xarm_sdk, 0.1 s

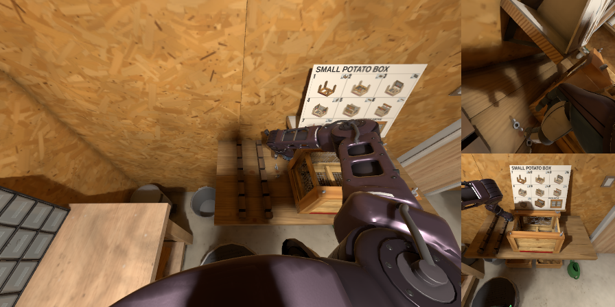R 501 -348 113, 6 9 -99, 4 -100 -9, 20, tips 13 17 105, 13 62 105, 5 36 62, -8 34 56, -18 33 50. Base. Head -11 54. Camera 123 -18 754, 57 -11 -81, -20 -98 0
arm.set_servo_cartesian([500.7, -347.5, 113.0, -174.9, -3.8, 2.2])
arm.set_gripper_position(209)
arm.move_thumb(12.8, 16.7, 104.7)
arm.move_index(12.8, 61.9, 105.1)
arm.move_middle(4.9, 36.3, 62.3)
arm.move_ring(-7.9, 34.1, 55.7)
arm.move_little(-17.5, 32.6, 49.9)
base.move(0.0, 0.0, 0.0)
head.move(-11.4, 54.4)

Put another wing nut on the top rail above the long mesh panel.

arm.set_servo_cartesian([490.7, -352.9, 76.6, -178.0, -1.9, -2.7])
arm.move_thumb(12.9, 16.7, 104.7)
arm.move_index(12.4, 61.6, 105.3)
arm.move_ring(-7.9, 34.2, 55.9)
arm.move_little(-17.3, 32.5, 49.8)
base.move(-0.1, -0.1, 0.0)
